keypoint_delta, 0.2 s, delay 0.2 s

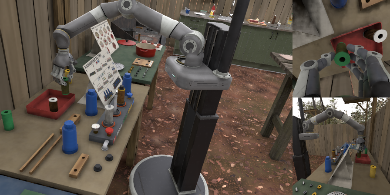R -421 653 1300, 0 100 0, -55 0 -83, 41, tips 0 -31 176, 30 24 177, 0 34 178, -30 22 178. Base. Camera 813, 6 48 87, 99 -12 0

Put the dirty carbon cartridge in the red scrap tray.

R498528498491500487507500512t500507499i500500500m500492498r500500500 B500500500
